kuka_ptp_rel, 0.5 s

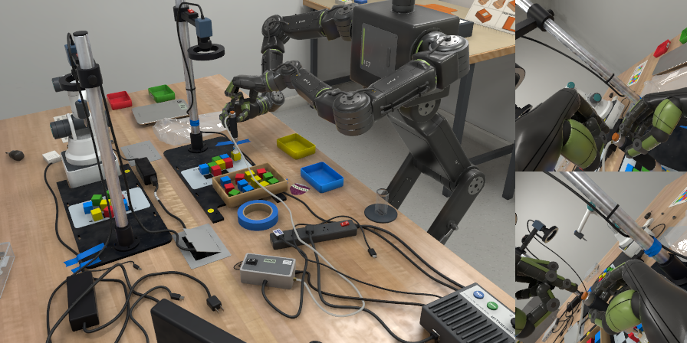R joints 64 66 -112 114 114 54 44, 493 -206 148, 57 82 0, 82 -57 4, 18, tips 15 28 125, 21 61 125, 4 60 126, -12 59 121, -28 57 109. L joints 76 6 -88 100 12 -57 61, 494 -195 200, 49 -26 -83, -54 66 -53, 0, tips 21 -44 80, 17 -48 125, 6 -44 74, -10 -40 66, -22 -39 60. Torso joints 428. Base. Camera 1064 1195 846, -36 -78 -51, -89 44 -5

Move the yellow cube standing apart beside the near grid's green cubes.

R: PTP_REL {A1 6.47, A2 -1.17, A3 1.17, A4 -3.10, A5 5.32, A6 -6.15, A7 0.28}
R: GRIP(3.0)
L: PTP_REL {A1 4.09, A2 -1.07, A3 2.37, A4 -8.02, A5 7.25, A6 5.81, A7 -4.99}
